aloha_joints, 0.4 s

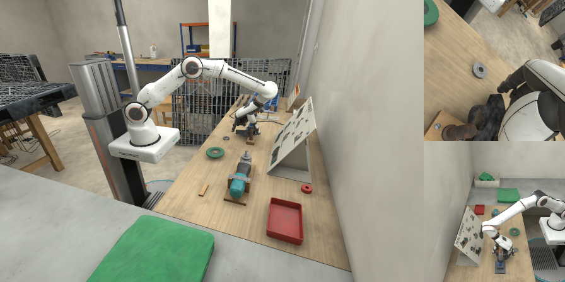R joints -22 49 65 -16 113 162, 580 292 46, 8 16 -98, -99 9 -7, 99, tips 21 -15 175, 21 147 177, 9 62 105, -14 57 93, -30 55 84. Torso joints 437. Base. Camera 721 -778 590, -28 82 -50, 95 31 -2
[-0.390, 0.852, 1.143, -0.271, 1.972, 2.836, 0.72, 0.021, -0.015, 0.175, 0.021, 0.147, 0.177, 0.009, 0.062, 0.105, -0.014, 0.057, 0.093, -0.030, 0.055, 0.084, 0.437, 0.000, 0.000, 0.000]

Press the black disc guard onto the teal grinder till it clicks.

[-0.390, 0.854, 1.151, -0.261, 1.955, 2.834, 0.72, 0.021, -0.015, 0.175, 0.021, 0.149, 0.176, 0.009, 0.062, 0.106, -0.014, 0.057, 0.094, -0.030, 0.055, 0.084, 0.437, 0.000, 0.000, 0.000]
